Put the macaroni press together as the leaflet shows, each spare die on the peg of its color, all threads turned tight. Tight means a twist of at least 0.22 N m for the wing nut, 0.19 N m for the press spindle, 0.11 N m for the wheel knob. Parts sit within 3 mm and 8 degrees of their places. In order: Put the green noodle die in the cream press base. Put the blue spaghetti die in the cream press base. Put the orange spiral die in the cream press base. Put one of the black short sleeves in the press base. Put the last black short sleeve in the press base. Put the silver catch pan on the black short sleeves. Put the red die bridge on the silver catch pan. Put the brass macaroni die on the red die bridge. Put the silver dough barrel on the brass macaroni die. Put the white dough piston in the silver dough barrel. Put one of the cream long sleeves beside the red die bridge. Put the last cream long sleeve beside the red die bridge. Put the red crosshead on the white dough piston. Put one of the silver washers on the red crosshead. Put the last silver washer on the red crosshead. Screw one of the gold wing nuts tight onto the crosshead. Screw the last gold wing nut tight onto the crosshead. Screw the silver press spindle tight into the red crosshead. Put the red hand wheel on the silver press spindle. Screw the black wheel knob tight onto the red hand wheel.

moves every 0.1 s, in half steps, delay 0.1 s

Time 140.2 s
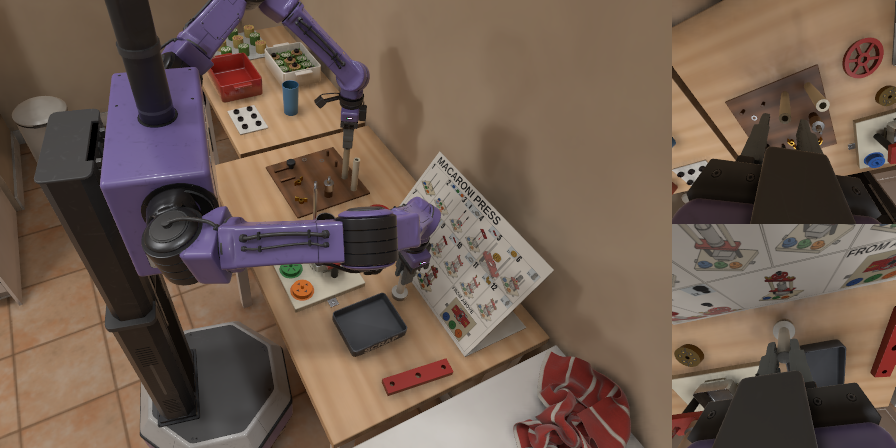C548 R555745432500600500543500410018e520641374 L521726542501600500493500400040e455619548

R495430503e491456482
R486388507e485432474
R472366515e477418473
R453358522e473414478 L497498499500502500500
R438360532e468414485
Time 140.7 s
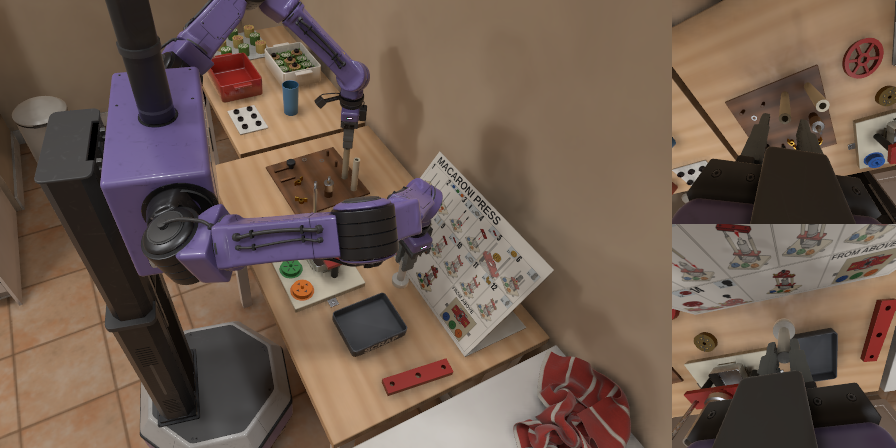C548 R553729433500600500543500410018e518633371 L521727542500600500493500400040e455619548

R427364537e464416491
R420368541e462420497
R414372542e458420501 L500500500
R408376545e455424505
R403380548e454428510
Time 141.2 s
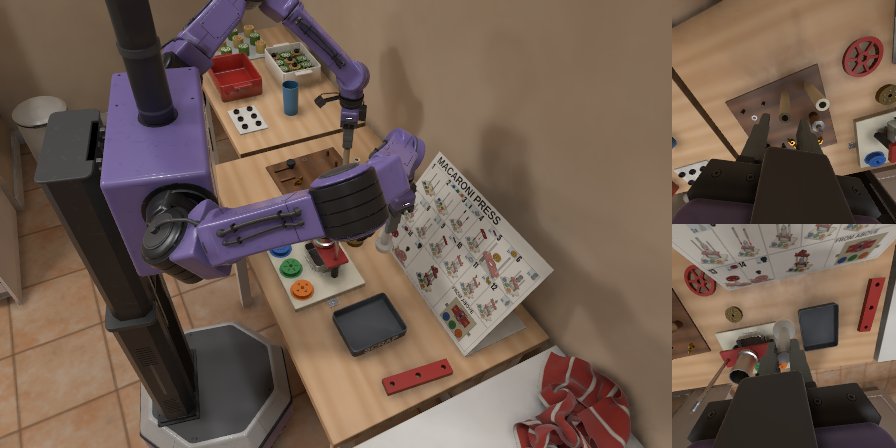C548 R539704440500600500543500410018e511616369 L520726542500600500492500400040e455619548

R398386550e455432517
R391394554e453436522
R386406559
R383440560
R386480559
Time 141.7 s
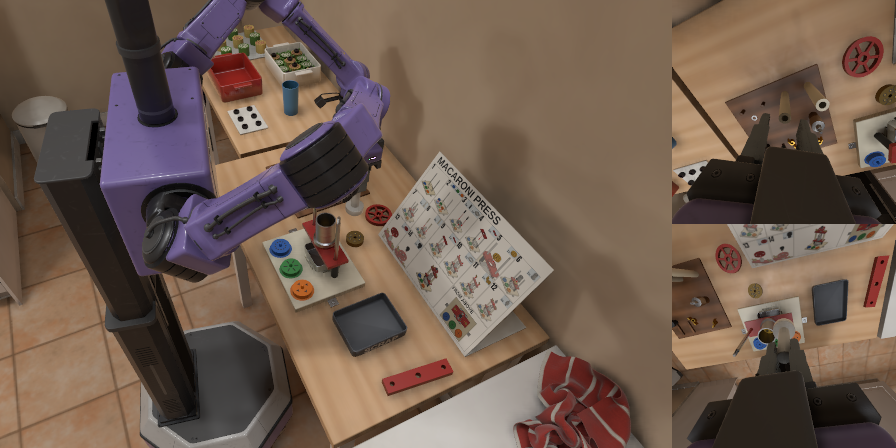C548 R521685449500600500543500410018e502603372 L520726542500600500492500400040e455619548

R412542543e493492551
R444592527e514518549
R474614511
R493610504
R498576501
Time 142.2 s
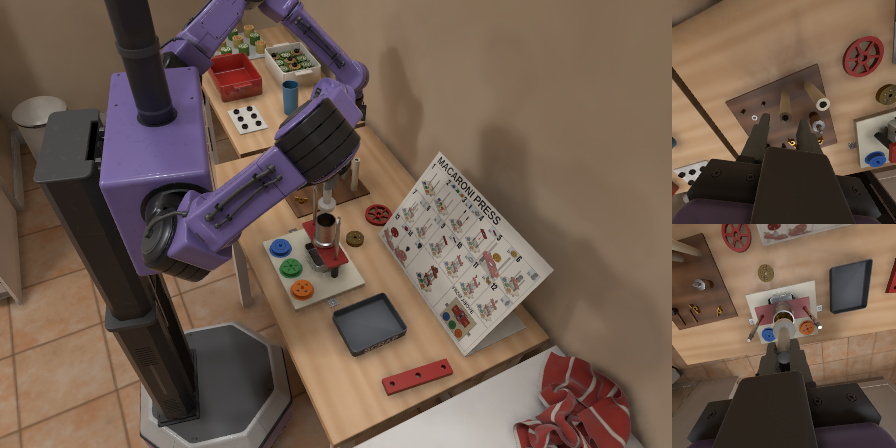C548 R505693457500600500543500410018e500601381 L520727542500600500492500400040e455619548

hold
hold
hold
hold
hold
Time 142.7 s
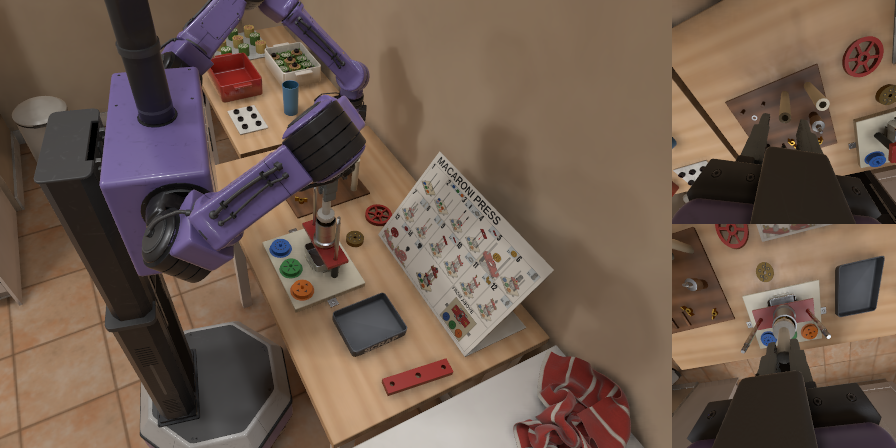C548 R505700457500600500543500410018e502604384 L520726542500600500492500400040e455619548

hold
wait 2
R499502498
R499504498
R501506497
R502508499
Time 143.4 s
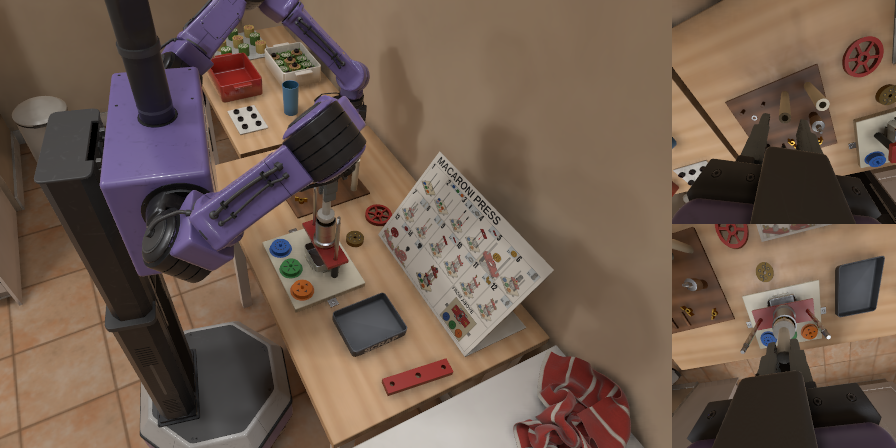C548 R505701457500600500543500410018e502604384 L520726542500600500492500400040e455619548

R500508500
R500510500
R500512500
R500512500
R500512500
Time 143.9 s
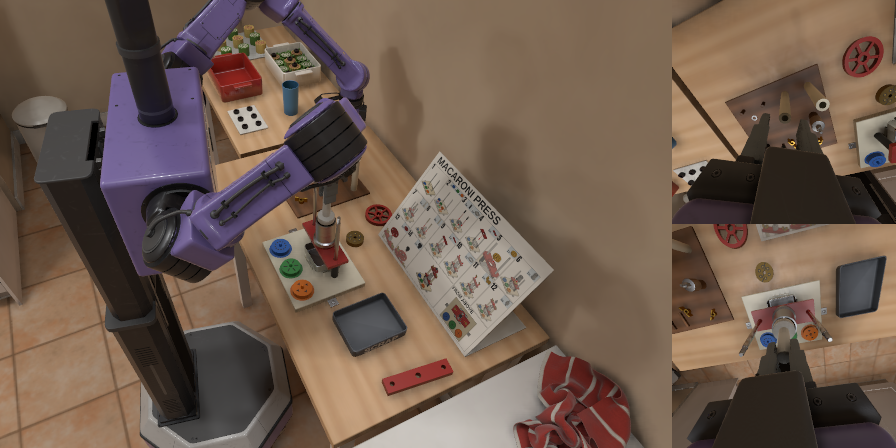C548 R505702457500600500543500410018e503604385 L520726542500600500492500400040e455619548

R500512500
R500510500
hold
hold
hold
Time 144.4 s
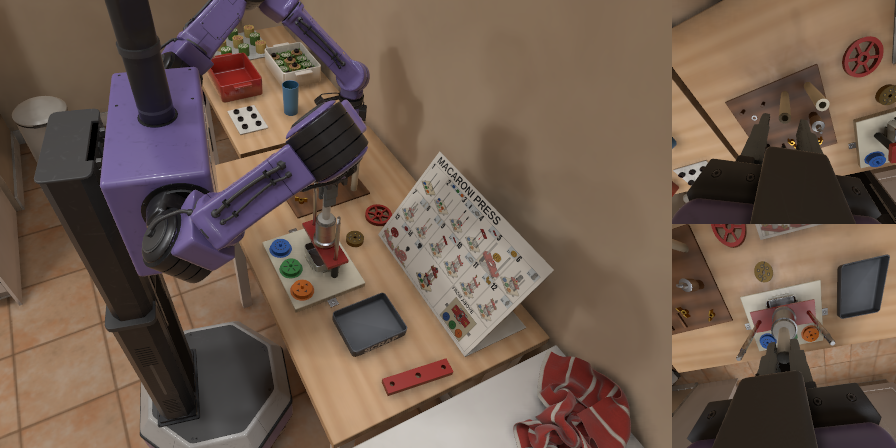C548 R505705457500600500543500410018e503605386 L520726542500600500492500400040e455619548

hold
R500528500e512516505
R500556500
R499576498
R500576500
R500560500
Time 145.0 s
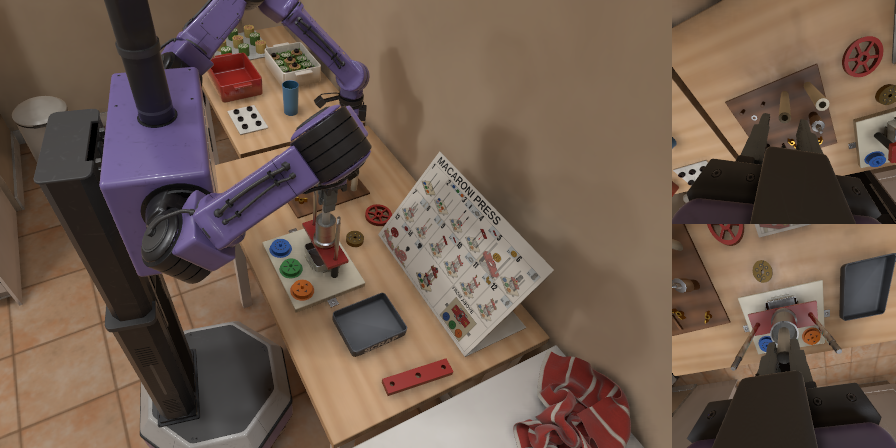C548 R505709457500600500543500410018e505608388 L520726542500600500492500400040e455619548

R498542501502500499500
hold
hold
hold
hold
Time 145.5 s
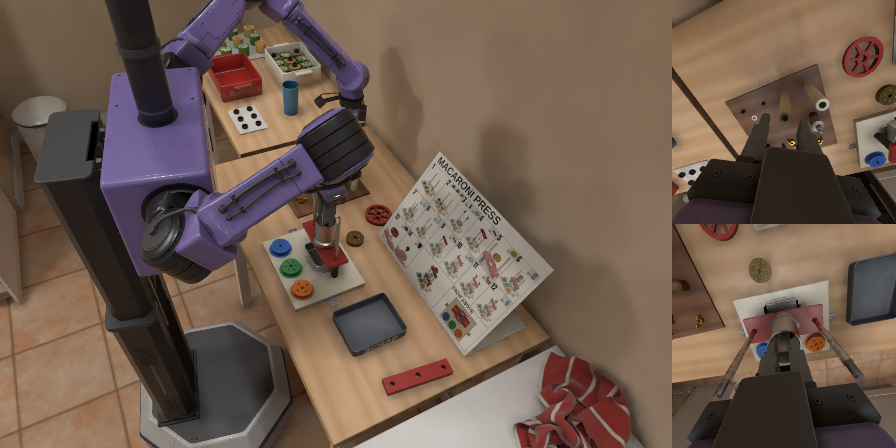C548 R505719457500600500543500410018e506611392 L520726542500600500492500400040e455619548

R500502500500500500513
hold
hold
hold
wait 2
R496470497e498488483 L499518498
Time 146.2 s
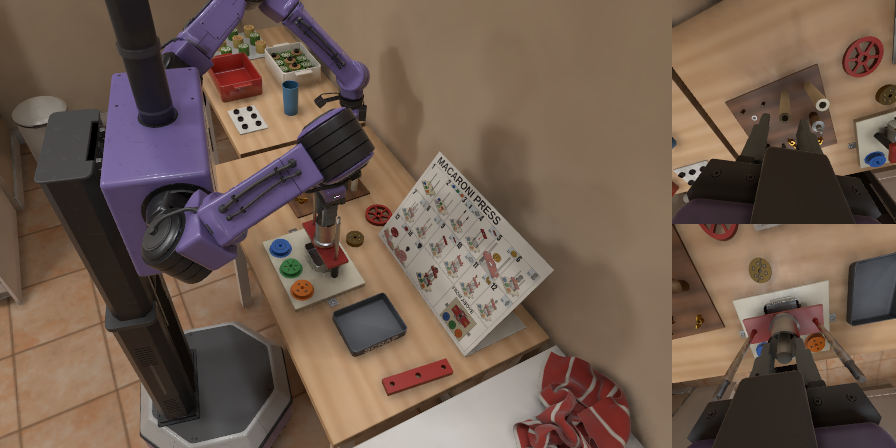C548 R505720457500600500543500410031e506611392 L520726542500600500492500400040e455619548

R486444491e490472467 L500536496501498502500
R459432469 L500546496
R439448442 L500540496
R456482410500502500500 L499532498
R492514389e495484417 L497526499
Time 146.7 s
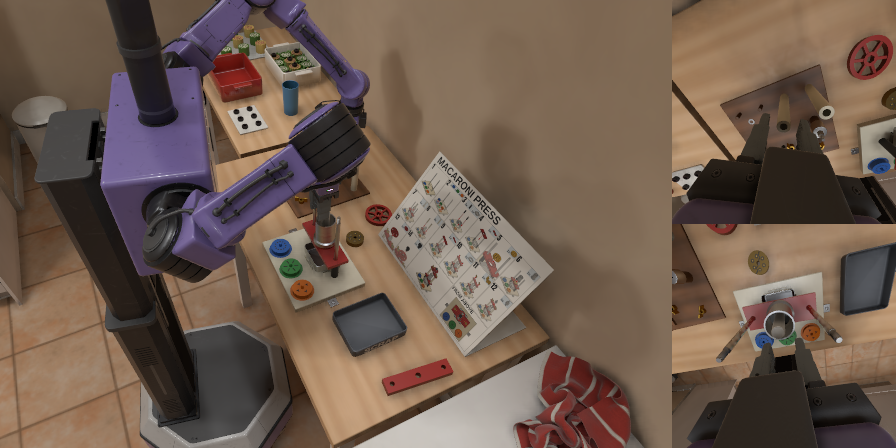C548 R501712454500600501543501410031e504606386 L521732542499600500493500400040e458621547

R531538376498504501500e510508405 L500526500
R554552373499504503500e517522401 L502526499
R563556373e514528401 L502520499
R566558374498504501500e511532402 L500510500500500500460
R567556378e507536404
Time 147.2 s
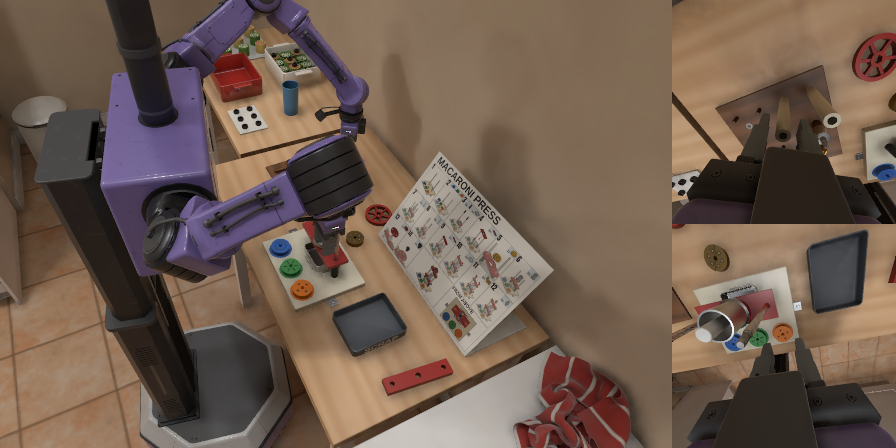C548 R506718429499600501541501409031e504606369 L521737542499600500493500400040e460624547

R573556379497504499500e504542408
R582556384499504498500e502544411
R588558387499506498525e500548421
R593558392e500552430
R597558396497504499500e502556438
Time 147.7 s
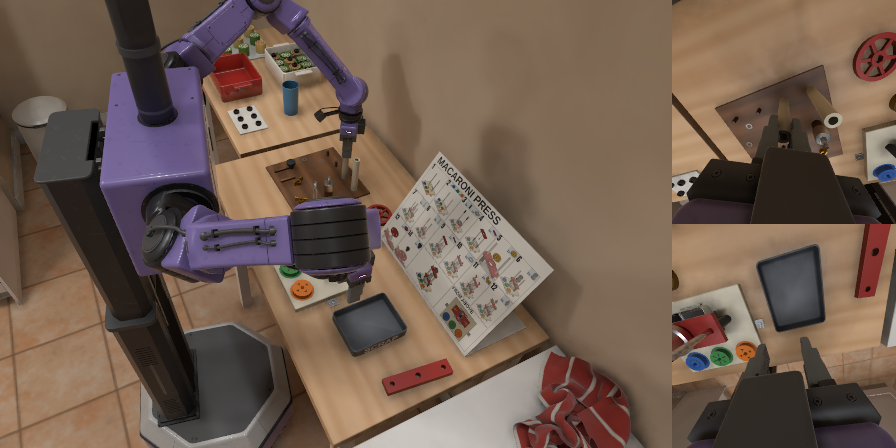C548 R519728409499600501539501408046e505614351 L520738542500600500493500400018e460624547

R604556401497504499500e505560448
R609556406
R613556410499504498500
R615556414499504498500
R616556416499506498500e515564486
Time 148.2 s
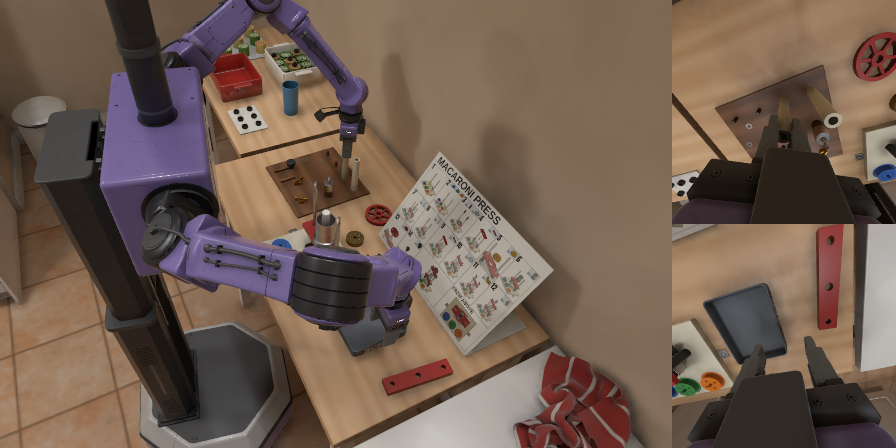C548 R541740389499600500536501407056e506625340 L520738542500600500493500400018e460624547

R612554420
R593554432
R571550450
R544536471499502498500
hold
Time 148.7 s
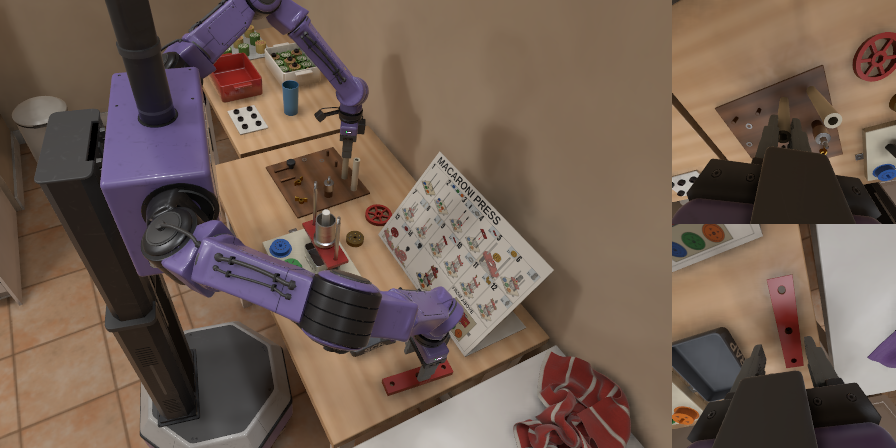C548 R559750375499600500534500406056e509637339 L520738542500600500493500400018e460624547

hold
hold
R500500500
hold
hold
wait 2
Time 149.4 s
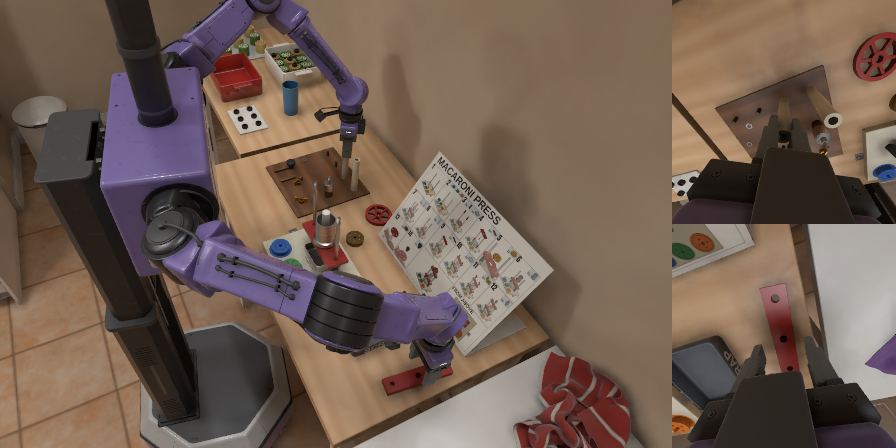C548 R561752375500600500533500406056e510639341 L520738542500600500493500400018e460624547

L500470500
L498438496
L494402485e461444498
L489384465e452434493
L480384439
L473394413
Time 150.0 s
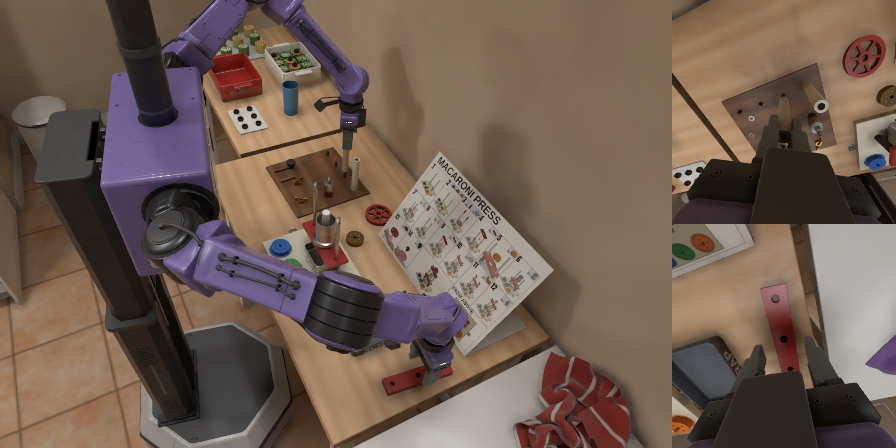C548 R561752375500600500533500406056e510639341 L520726540500600500493500400018e456618547

L467406396
L463414384
L461418381e471436456
L461420381
L461422381
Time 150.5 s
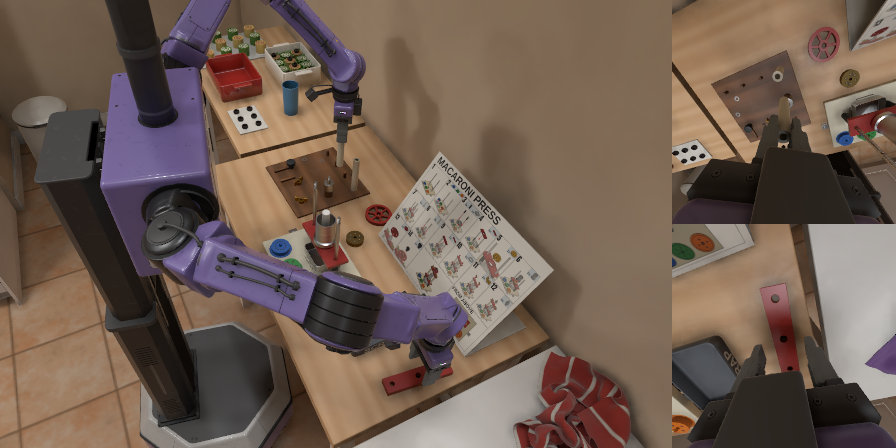C548 R561752375500600500533500406056e510639341 L514708522500600500493500400018e449603540

L461420381
L460420379
L460420379e472454449
L460420379e472460449
L461420381e474464450
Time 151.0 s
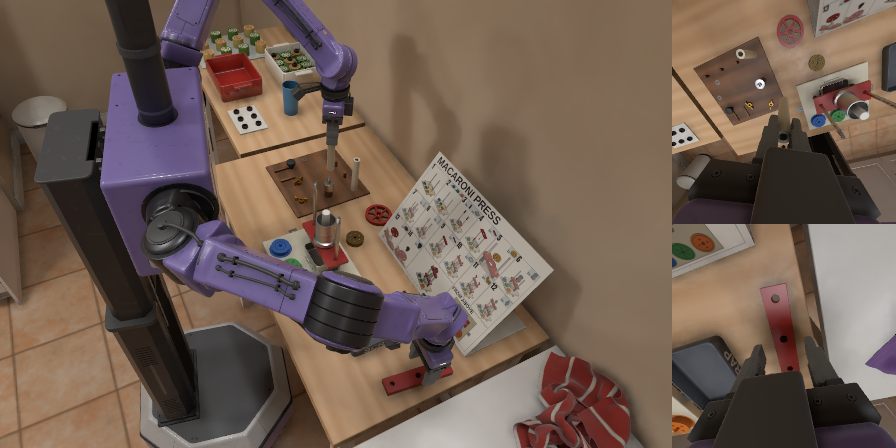C548 R561752375500600500533500406056e510639341 L508694501500600501493501400018e443593530

L461422381e479472459
L464428386e492486480
L469450406e507502496
L478476430e520512508
L488494459e519512511
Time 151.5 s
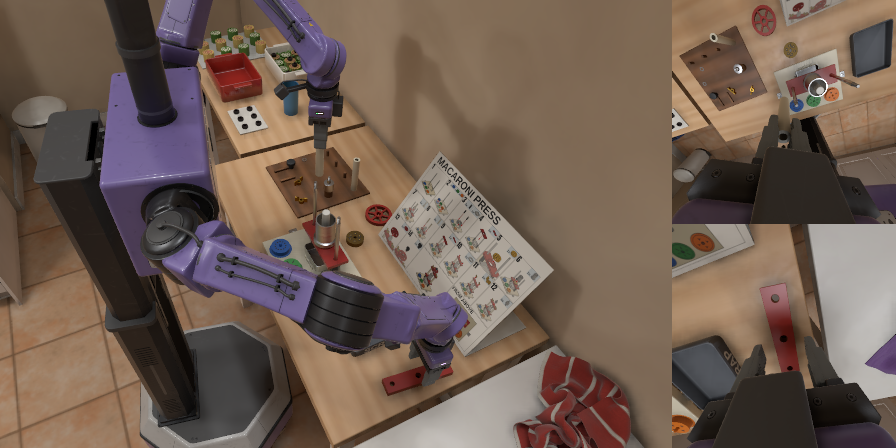C548 R561752374500600500533500406056e510639341 L500678477500600501493501400018e439588523

hold
hold
hold
hold
hold
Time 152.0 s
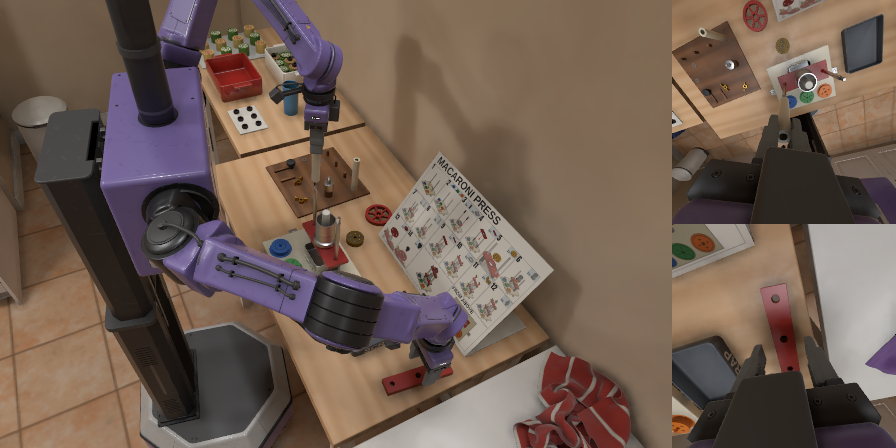C548 R561752375500600500533500406056e510639341 L498677472500600500493500400018e442589524

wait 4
L500500500500502500500
L500504500
L500506500
L500508500
L500508500
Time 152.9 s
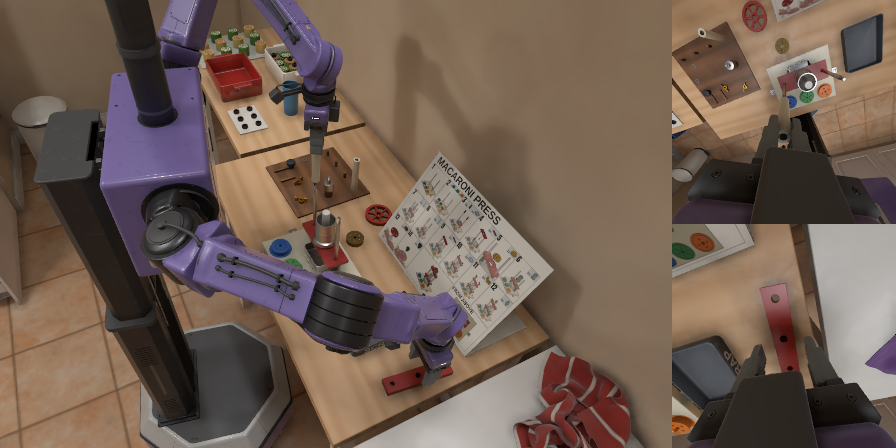C548 R561752375500600500533500406056e510639341 L498678472500600500492500400018e442589524

L500510500
L500512500
L498514501
L498514501
L498514501
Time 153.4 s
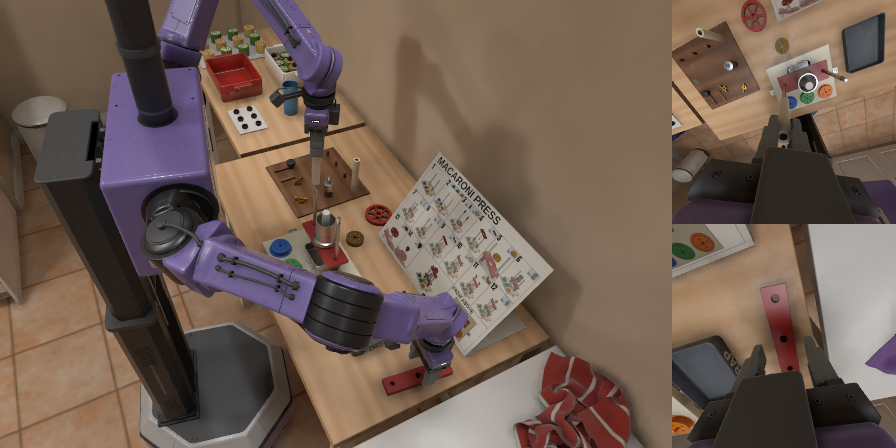C548 R561752375500600500533500406056e510639341 L498680472500600500492500400018e443590524

L500514500
L500514500
L500514500
L500512500
L500512500
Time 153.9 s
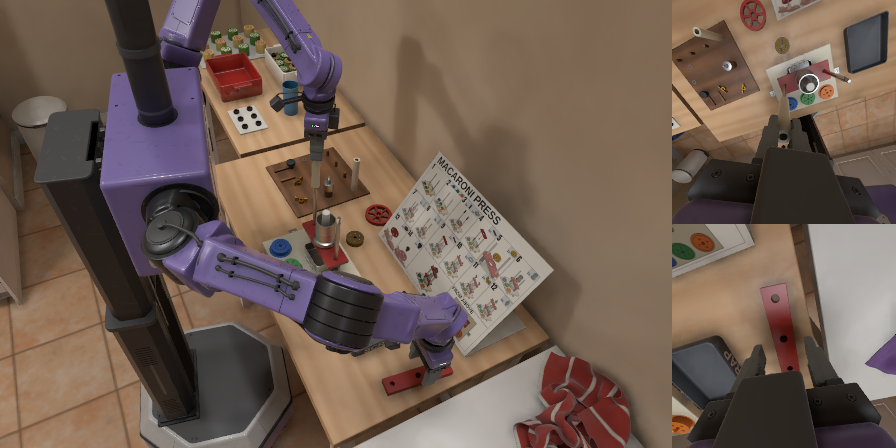C548 R561752375500600500533500406056e510639341 L498683472500600500492500400018e444590524

L500512500
L500512500
hold
hold
hold
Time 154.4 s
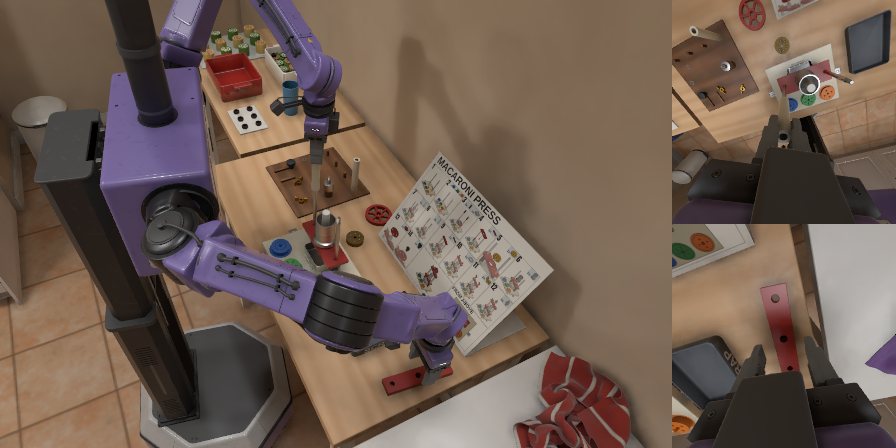C548 R561752375500600500533500406056e510639341 L498685472500600500492500400018e445590523

hold
L498528501
L498558501
L498588501e547520487
L500604500e559524483
L500612500e565530478
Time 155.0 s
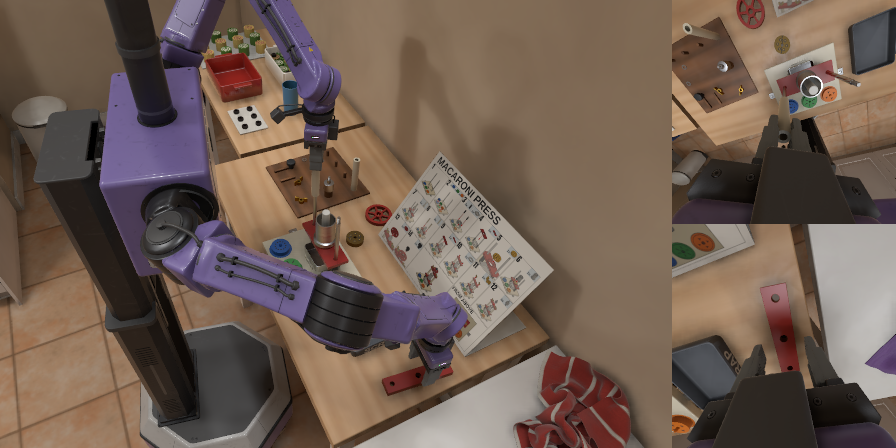C548 R561752375500600500533500406056e510639341 L498692472499600500492500400018e449591522

L500612500e566530471
L499602498e560530469
L499586498
L499564498
L500542500
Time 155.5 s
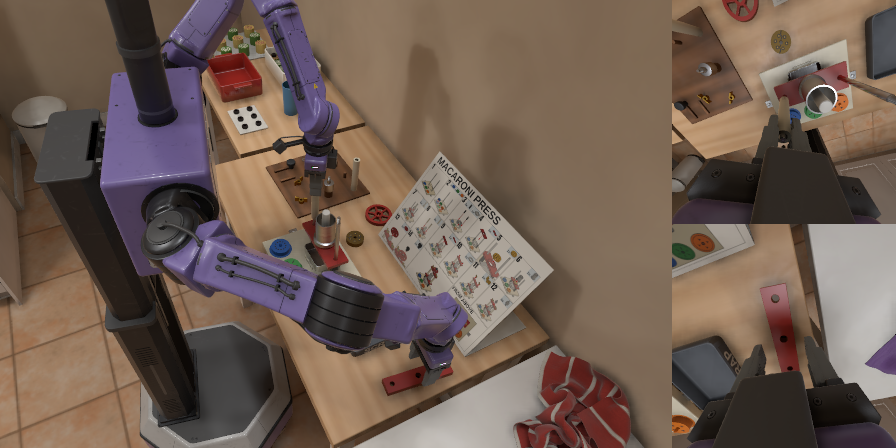C548 R561752375500600500533500406056e510639341 L498712472499600500492500400018e461597517

L498524501
hold
hold
hold
hold
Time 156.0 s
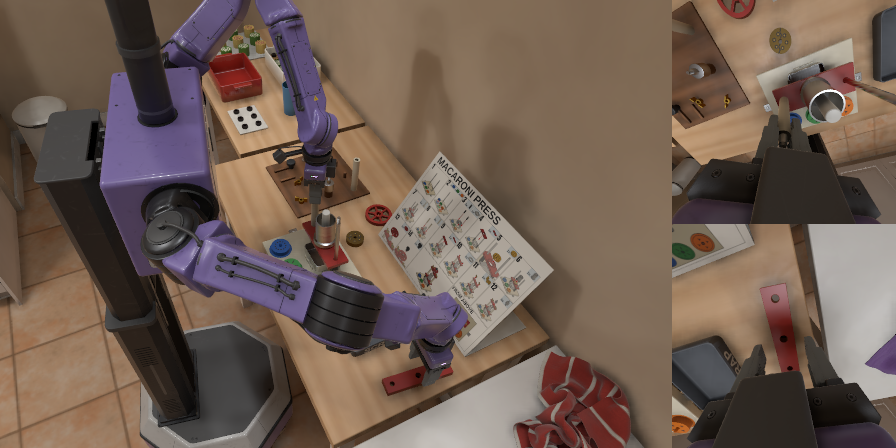C548 R561752375500600500533500406056e510639341 L498718472500600500492500400018e464599514

L500502500500500500514
hold
hold
hold
L500498500
hold
